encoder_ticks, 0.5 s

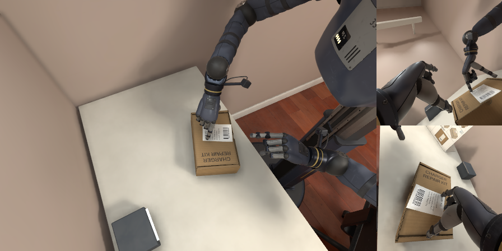R joints 44 28 -74 102 54 -58 -8, 424 4 98, -3 -8 -100, 27 96 -9, 72, tips 15 -12 123, 15 106 124, 7 44 75, -10 40 66, -21 39 60. L joints -36 46 -45 127 -115 -54 121, 292 142 195, 85 -20 -49, -48 10 -87, 72, tips 15 12 123, 15 -106 124, 6 -44 74, -10 -41 66, -21 -39 60. Torso joints 874. Base. Camera 511 423 776, 0 -52 -85, -100 1 0
2551,2370,1210,3207,2665,1384,1961,72,15,-12,123,15,106,124,7,44,75,-10,40,66,-21,39,60,1633,2577,1541,3488,735,1430,3429,72,15,12,123,15,-106,124,6,-44,74,-10,-41,66,-21,-39,60,874,0,0,2048

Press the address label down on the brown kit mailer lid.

2512,2387,1188,3266,2600,1384,2017,72,15,-12,123,16,106,124,6,44,75,-10,40,67,-21,39,60,1634,2577,1542,3487,737,1431,3430,72,15,12,123,15,-106,124,6,-43,74,-10,-41,66,-21,-39,60,874,0,0,2048
